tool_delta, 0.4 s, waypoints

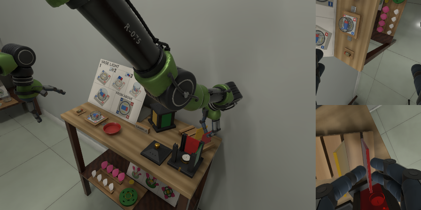R 268 535 640, 6 99 -9, 54 -10 -83, 6, tips 0 -12 145, 12 11 146, -12 11 147. L -446 429 653, 21 86 46, -37 50 -78, 126, tips 0 75 145, 12 -74 147, -12 -74 147. Camera 1457, 3 52 85, 100 -6 0

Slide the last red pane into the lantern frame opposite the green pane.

R500499502500500500494t500507498i500493499m500493499 L500500500
